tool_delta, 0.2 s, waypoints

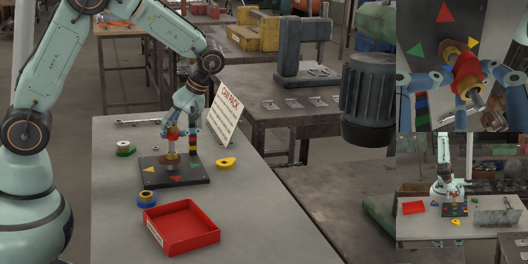R -71 506 1234, -41 90 14, -86 -43 28, 45, tips 0 -21 134, 33 16 151, -30 15 150. Base. Camera 640, 0 38 92, 100 0 0

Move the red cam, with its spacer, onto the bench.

R500515468500500500485t500503499i485494496m514495496
